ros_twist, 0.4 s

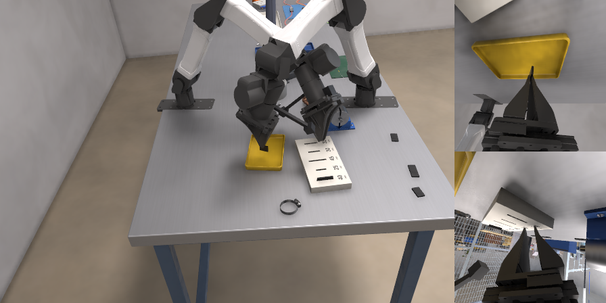R 299 152 36, 56 43 -71, -80 49 -34, 16. L 350 -3 49, -13 -38 -91, 94 -34 1, 3. Camera 1197 98 695, -77 -18 -61, -15 98 -11

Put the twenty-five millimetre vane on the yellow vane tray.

right_twist: {linear: {x: 0.000, y: 0.000, z: 0.000}, angular: {x: 0.00, y: 0.00, z: 0.00}}
right_gripper: {position: 0.016}
left_twist: {linear: {x: -0.001, y: 0.000, z: -0.027}, angular: {x: 0.01, y: 0.01, z: -0.03}}
left_gripper: {position: 0.000}
